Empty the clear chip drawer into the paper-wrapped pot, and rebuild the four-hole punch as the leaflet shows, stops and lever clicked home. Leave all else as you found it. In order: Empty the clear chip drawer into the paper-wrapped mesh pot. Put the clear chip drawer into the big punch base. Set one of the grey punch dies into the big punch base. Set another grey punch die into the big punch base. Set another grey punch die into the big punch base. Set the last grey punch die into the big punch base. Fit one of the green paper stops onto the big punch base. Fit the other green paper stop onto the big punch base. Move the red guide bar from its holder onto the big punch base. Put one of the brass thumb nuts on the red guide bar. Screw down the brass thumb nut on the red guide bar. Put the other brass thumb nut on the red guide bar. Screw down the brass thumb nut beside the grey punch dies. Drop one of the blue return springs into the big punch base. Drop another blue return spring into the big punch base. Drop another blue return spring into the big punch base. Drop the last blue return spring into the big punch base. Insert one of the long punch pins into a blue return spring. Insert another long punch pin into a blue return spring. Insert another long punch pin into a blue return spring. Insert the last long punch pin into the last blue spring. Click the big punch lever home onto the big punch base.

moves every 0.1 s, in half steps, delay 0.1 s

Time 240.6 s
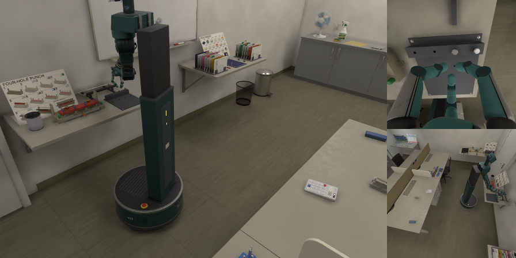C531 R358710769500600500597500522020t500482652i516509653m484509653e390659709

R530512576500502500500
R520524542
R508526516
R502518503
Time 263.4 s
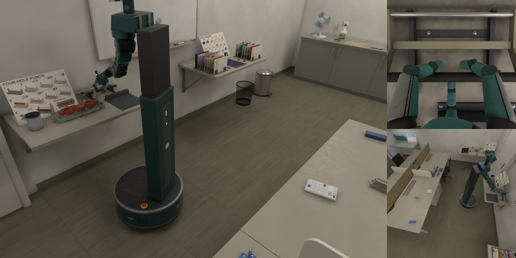C531 R312726776468590530592522532040t500472652i524514653m476514652e374654709

hold
R500500500t500502500i497498500m502499500
Rt500504500i495497500m504498500
Rt500504500
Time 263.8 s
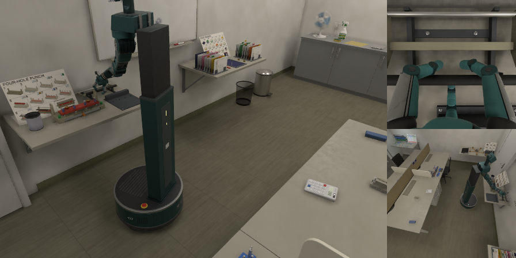C531 R312726776468590530592522532036t500473652i522513653m477513652e374653709

Rt500504500i495497500m504498500
Rt500504500i495497500m504498500
Rt500504500i495497500m504498500
Rt500504500i495497500m504498500
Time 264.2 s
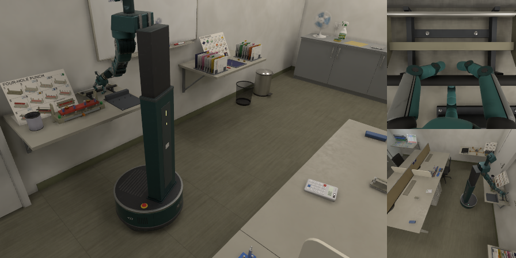C531 R312726776468590530592522532026t500478652i517510653m481511652e374653709

Rt500504500i495497500m504498500
Rt500504500i495497500m504498500
Rt500504500i495497500m504498500
Rt500504500i495497499m504498500
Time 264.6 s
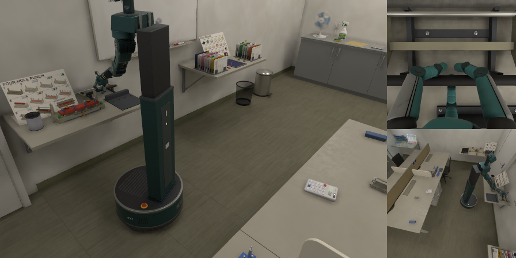C531 R312726776468590530592522532014t500483652i511506653m486508652e374653709

Rt500504500i495497499m504497500
Rt500504500i495497500m504497500
Rt500504500m505497500
Rt500504500i497498500m505497500
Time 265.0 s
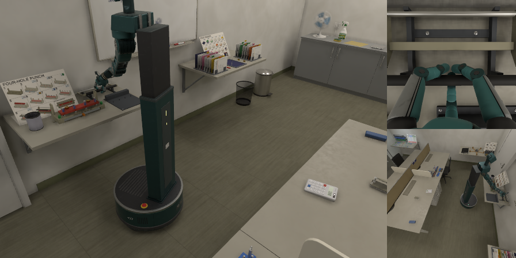C531 R312726776468590530592522532005t500487652i506504653m490506653e374653709

Rt500505500m505497500
R500496500t500505500m505497499
R497484502497502499500t500505500
R493468507493504497500t500505497i492496495m508495495
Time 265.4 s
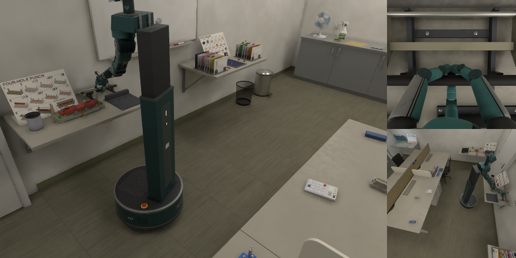C531 R312726776468590530592522532000t500491653i506504654m492505654e374653709

R487450513492506495500t500512492i483490488m518490488
R483442518492508495500t500519487i474485479m527484479
R480440520492508495500t500525483i468481471m533481471
R476436522492506495500t500525483i467481470m533481470
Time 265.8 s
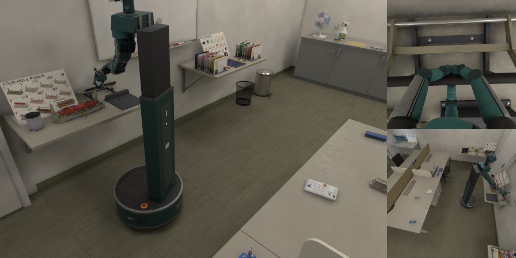C531 R310717778472592527594521526000t500493652i505503652m494504653e371648712

R478436521493504497500
R481440519496504498500t500524484
R487448513496502498500
R493454507i467481469
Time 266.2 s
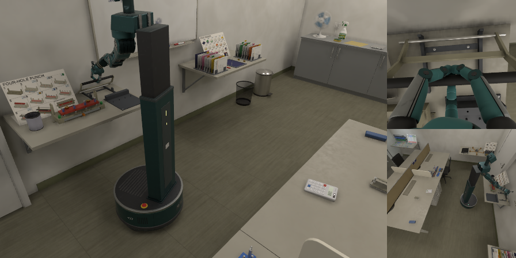C531 R305704783476594523596519522000t500493651i505503652m494503652e367639716

R497458502496500498500t500523484
R501458497497500495500
R508452490496500493500
R518448479494500494500
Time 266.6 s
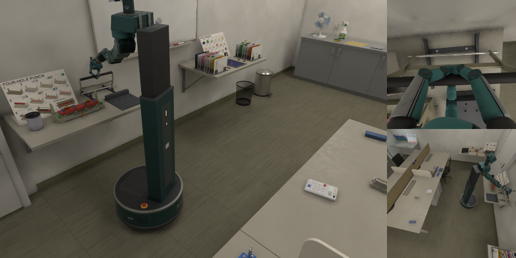C531 R305696782479596521596517522000t500493651i505503652m494503652e367638716

R528444466
R539440454
R545438445
R545432445
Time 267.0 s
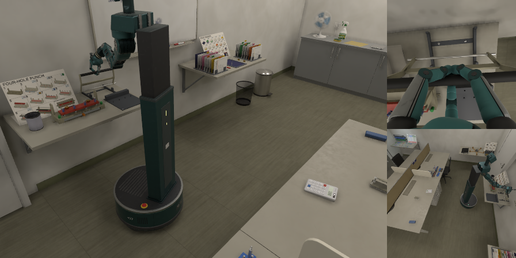C531 R311686775480596519596516521000t500493651i505503652m494503652e371650710

R543434441
R538434438i466481468
R525442427t500523485
R509448418499500498500
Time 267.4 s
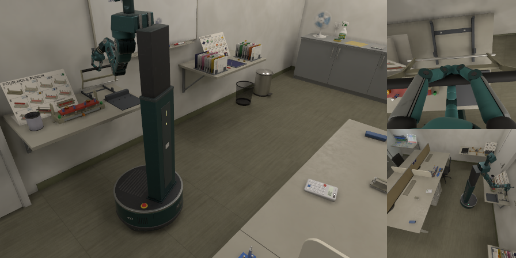C531 R320674763480596519596516521000t500493651i505503652m494503652e374657705

R490462409497500495500i466481468
R472474404494498494500i466481468
R456486405494498494500i466481468
R448492407495500496500
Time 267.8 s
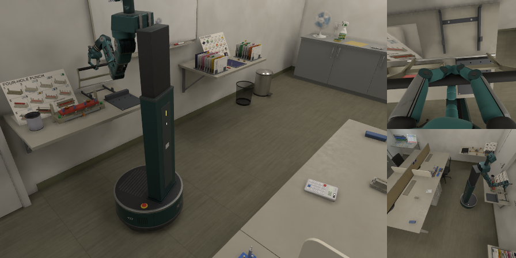C531 R316667742483597517597513521000t500493651i505503652m494503652e370661698

R446498409497500495500t500522485
R446498409497500495500
R446498409495500496500i466481467
R446498409495500496500
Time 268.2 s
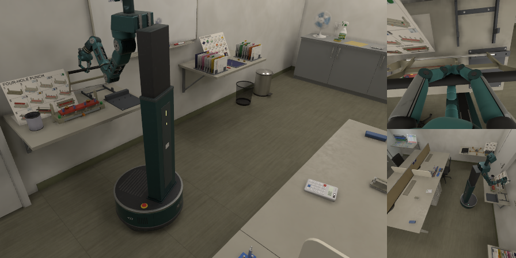C531 R306668726486598515597511520000t500493651i505503652m494503652e362662689

R448498415495500496500i466481467
R452498421495500496500i466481467
R454498425495500496500i466481467
R457502425i466481467
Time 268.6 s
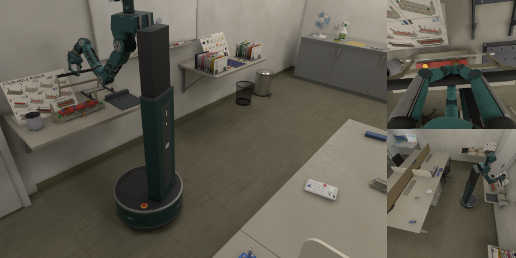C531 R295668707490599512598508520000t500493651i505503652m494503652e355662681

R468504442499498498500i466481467
R483506466499498498500t500522486i466481467
R495502489497500499500i465481467
R499500498i465481467
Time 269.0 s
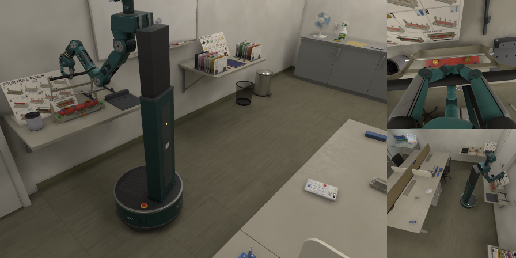C531 R290670699491599511598507521000t500493651i505503652m494503652e353662676

Ri465481466
Ri465481466
R501496497i465481466
Ri465481466
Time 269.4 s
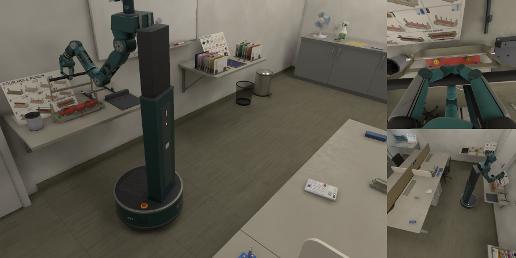C531 R290670699490599510598507520000t500493651i505503652m494503652e353662676

Ri465481466
Ri465481466
Ri465481466
Ri465481466
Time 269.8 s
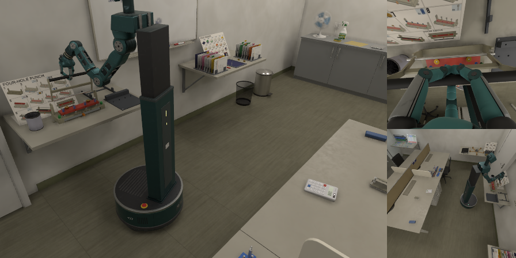C531 R290670699490599510598507520000t500493651i505503652m494503652e353662676

Rt500521486
hold
Ri465481465
R503496501i465481465
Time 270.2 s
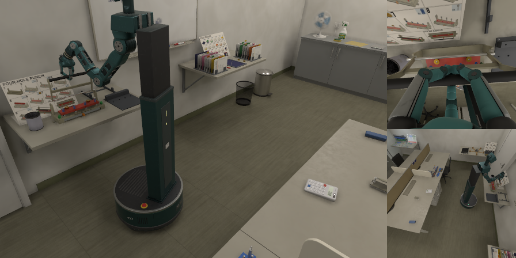C531 R290670699490599510598507520000t500493651i505503652m494503652e353662676

Ri465481465
Ri465481465
R502496499i465481465
Ri465481465
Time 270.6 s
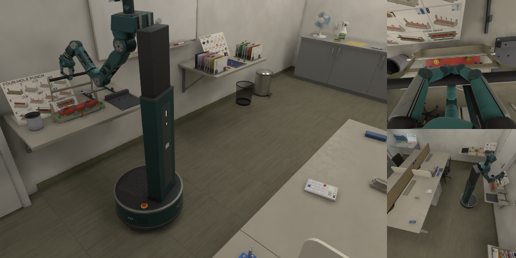C531 R290670699490599510598507520000t500493651i504503652m494503652e353662676

R501498502i465481465
R502504506500496500500i465481465
R502508511t500521487i465481465
R501512509i465481465
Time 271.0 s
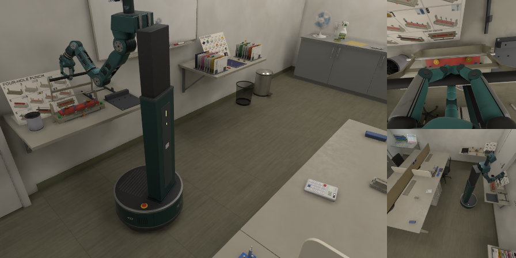C531 R290671699490599510597507522000t500493651i504503652m494503652e353663676

R500512504i465481465
R500514500i465481465
R501512497i465481464
R501512497i464481464
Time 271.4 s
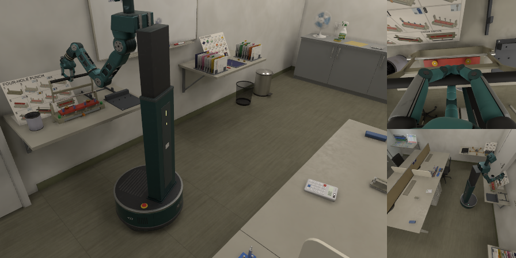C531 R290675700490599510597507522000t500493652i504503652m494503652e355664676

R501512497i464481464
R498512497i464481464
R497508495i464481464
R498502497i464481464
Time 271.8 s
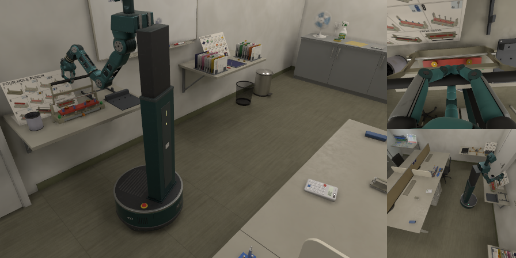C531 R289677700490599510597507522000t500493652i504503652m494503652e356665675

Ri464481464
Ri464481464
R500500500i464481464
Ri464481464
Ri464481464
R502498499i464481464
Rt500520487i464481463
Ri464481463
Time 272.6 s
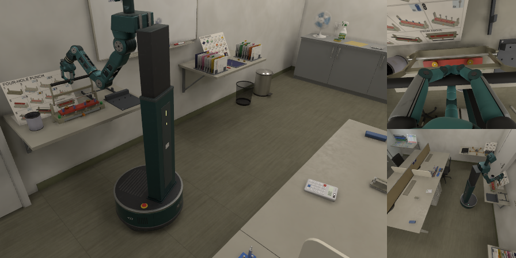C531 R289678700490599510597507522000t500493652i504503652m494503652e356665675

Ri464481463
R508502495t500513493i476487481m521488484
R525506479499498498500t500502499i495497498m504498498
R541510464495498496500t500499500i501500500m499500500
R549516454495500496500t500499500i501501500m499501500
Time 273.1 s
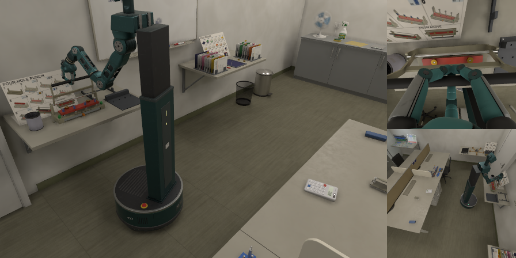C531 R293679696491599509597507523000t500491652i506503653m492504653e359668673

R551524451494500494500t500497499i503502499m498501499
R550530452494500494500t500497499i503502499m498501499
R547534455494500494500t500496500i505503500m496502499
R544542458494500494500
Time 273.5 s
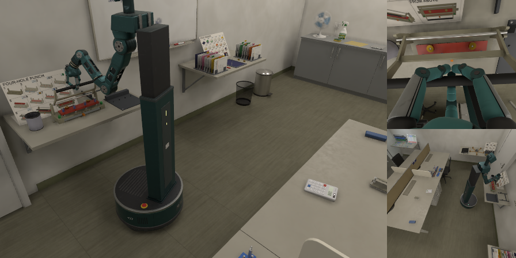C531 R305686685495600505597504522010t500488652i510506652m487508654e367674667

R538548464494500494500m499501498
R531548471
R524546478497500495500
R517542482497500495500m503498498
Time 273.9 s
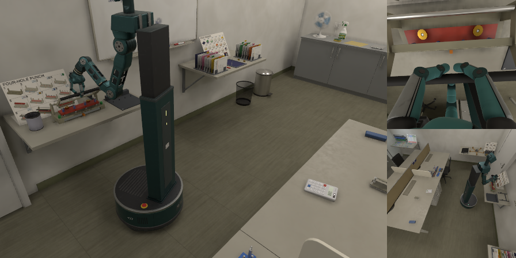C531 R311695679497600502597502522013t500487652i512507653m484509653e377679662

R513538487m504498498
R511532491497500499500
R507528493497500499500t500499500m505497498
R506522494
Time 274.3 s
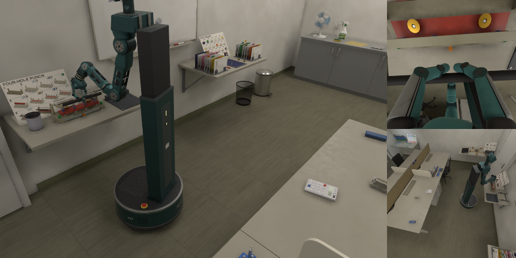C531 R313703677499600500598501522013t500486652i512507653m486508653e382681659

R503520498499500498500m505497498
R503520498
R503516498t500495500i505503499m500500498
R503510498t500490500i509505500m492505500
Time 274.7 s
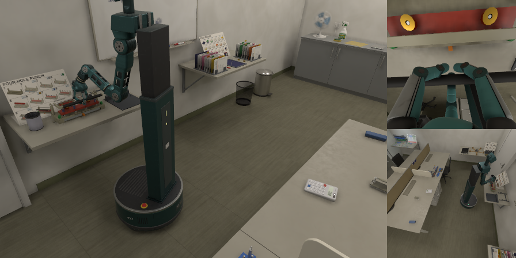C531 R314707676500600500598500522014t500483652i514508652m489507651e384681658

Rt500488500i511506500m488507501
Rm489506501
Rm494504501
hold
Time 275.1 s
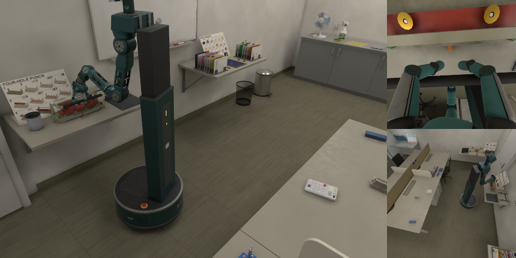C531 R314707676500600500598500522036t500473652i523513653m478513652e384681658

R500490500
R500468500
R498446501t500504500i496498500m503498500
R495438503i495497500m504498500
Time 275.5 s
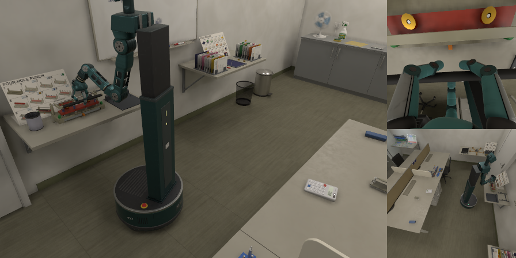C531 R314701677500600500598500522037t500473652i523513653m477513652e382681659

R488446510t500504500
R472468527500498500500t500504500i495497499m504498500
R459488540500496500500t500504500i495497500m504498500
R452498547t500504500m504498500
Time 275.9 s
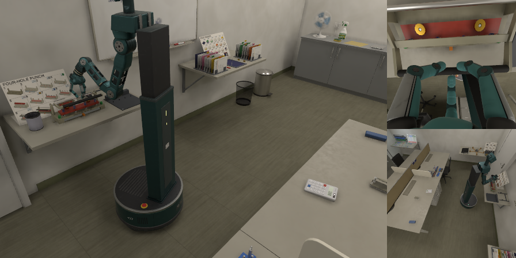C531 R309694681500600500597500523024t500479652i517510652m482511652e373677664

R449500547500496500500t500504500i496498500m504498500
R451498546500496500500t500504500i495497500m504498500
R451498546500496500500t500504500i495497500m504498500
R452498547t500504500i495497500m504498500
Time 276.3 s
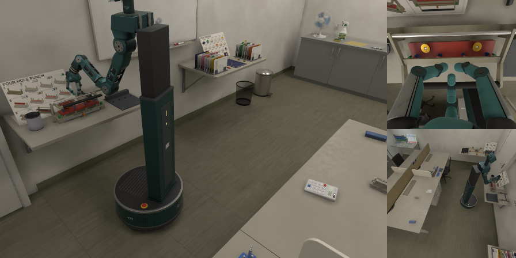C531 R299693691500600500597500526014t500484652i512507653m486508652e365672670

R454498546501496502500t500504500i495497500m504498500
R456498542t500504500i495497500m504498500
R464498533t500504500i495497500m504498500
R480498517500498500500t500504500m504498500
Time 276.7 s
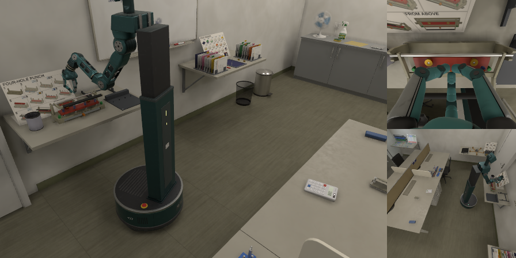C531 R289693700500600500596500528003t500489652i506504653m491505653e358666676

R494504506t500504500m504497500
R500516500t500505500i498499499m505497500
R502528499t500505500
R502532499t500504498i494496497m505497497
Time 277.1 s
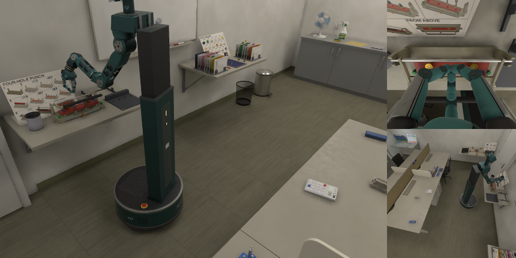C531 R289697700500600500596500528000t500492654i507504654m493504654e358666676

R500534500t500505497i493496496m507496496
R498532501
R500530500i493496496
R502524499
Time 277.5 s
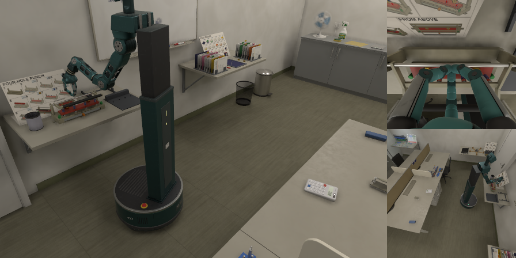C531 R289703700500600500596500528000t500492653i506504654m493504653e360668675

R500520500
R500516500
R500518500
R500522500t500504498i494497497
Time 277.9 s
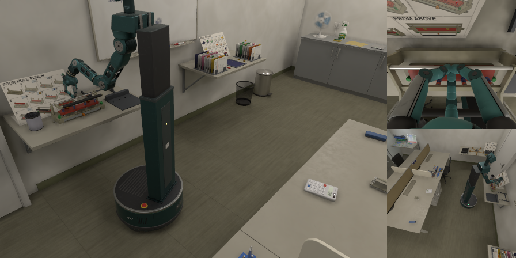C531 R289704700499600500596501528000t500492653i505503653m493504653e360668674

R499528498m506497497
R499532498i495497498
R501536497499500498500t500506497i493496497m509495495
R500540496t500514492i482490490m518490488
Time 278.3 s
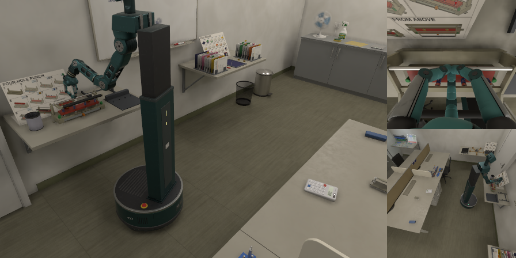C531 R289705701498600501596501528000t500491653i504502651m492504654e360668674

R500542496t500515492i482489490m519489487
Rt500515492i481489489m520488486
Rt500516492i479488488m521488485
Rt500517491i478487487m522487484
Rt500517490i477487486m523486483
R500538496t500518489i476486484m524486482
R500526496t500519489m525485481
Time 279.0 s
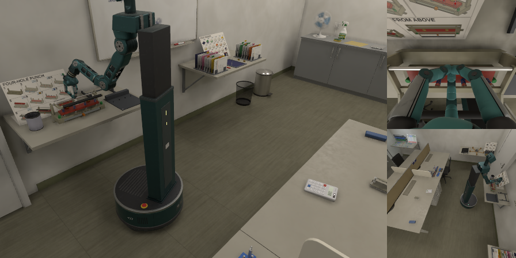C531 R289705701498600501596501528000t500493653i504502651m492504654e360668674

R500512496t500520488i475485482m526485480
R500498496t500518489i477486484m524486482
R500478496t500515491i480488486m520488485
R500450496t500500497i495497495m505497494
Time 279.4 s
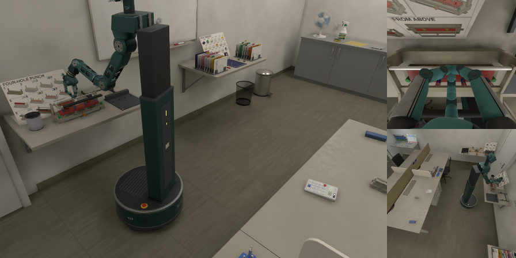C531 R289704700500600500596500528000t500493652i504503653m493504653e360668674

R504424495t500479500i518510500m484509499
R512412490t500473500i528516500m474515499
R522410479502500503500t500473501i527516501
R533414467512500511500
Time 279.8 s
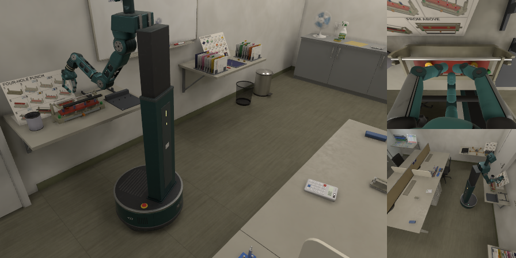C531 R290689699499600501596501528035t500472652i521512652m478513652e357666676

R548424453520500520500
R561432440525500524500
R568442435525500524500
R560456442521500522500
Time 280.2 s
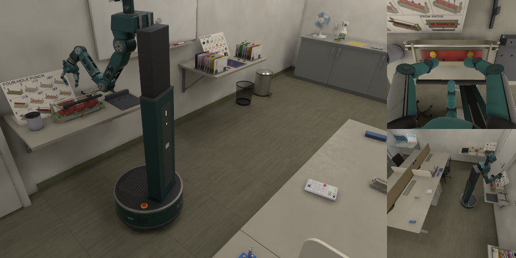C531 R300673689484598515595511529059t500462652i533519652m467519652e364672668

R545472459515500516500
R522488479
R506498494503500501500
hold
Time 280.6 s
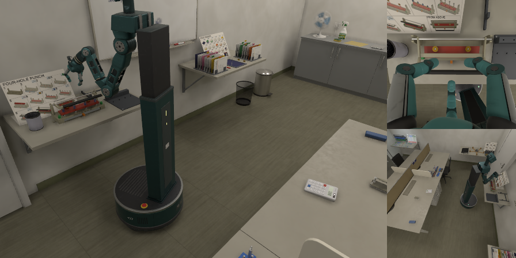C531 R308668682475594524594517530060t500462652i533519652m467519652e368675663

hold
hold
hold
hold
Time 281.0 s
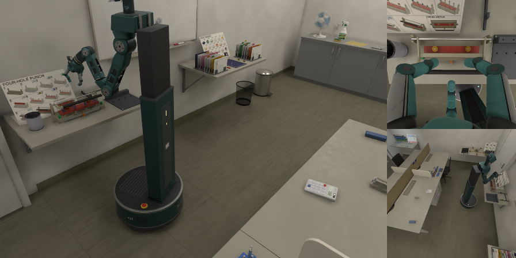C531 R308668682475594524594517530060t500462652i533519652m467519652e368675663

hold
hold
hold
hold
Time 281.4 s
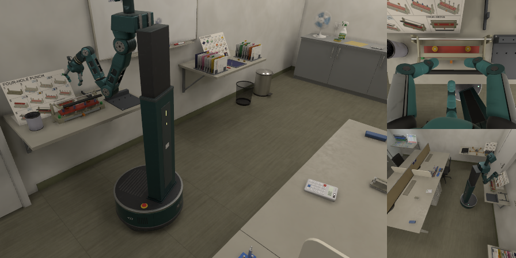C531 R307668682475594524594517530060t500462652i533519652m467519652e368675663

hold
hold
hold
hold
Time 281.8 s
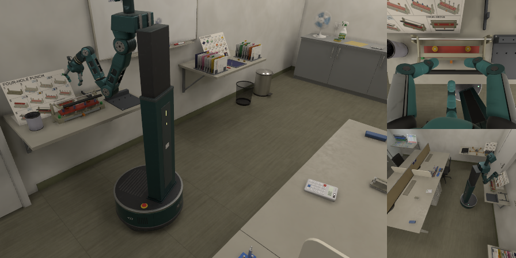C531 R307668682475594524594517530060t500462652i533519652m467519652e368675663

done
